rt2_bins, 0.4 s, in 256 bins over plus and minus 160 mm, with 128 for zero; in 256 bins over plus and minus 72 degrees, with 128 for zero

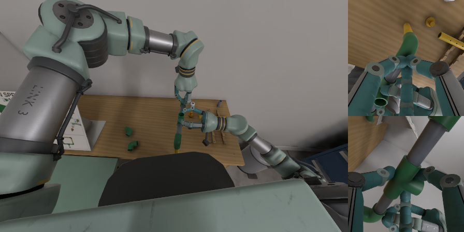R 395 -81 181, 28 96 -1, 3 0 100, 29, tips 0 -25 146, 16 11 146, -21 11 145. L 488 -107 197, 0 0 -100, 69 -72 0, 0, tips 0 7 147, 4 -3 146, -8 -3 146. Base. Head -7 53. Camera 99 -11 600, 60 -7 -80, -12 -99 0

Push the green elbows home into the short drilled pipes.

0 127 128 128 128 128 128 228 128 128 128 128 128 128 128 128 128 83 141 154 128 128 128 255 128 125 126 125 130 125 131 130 126 128 128 128 128 128
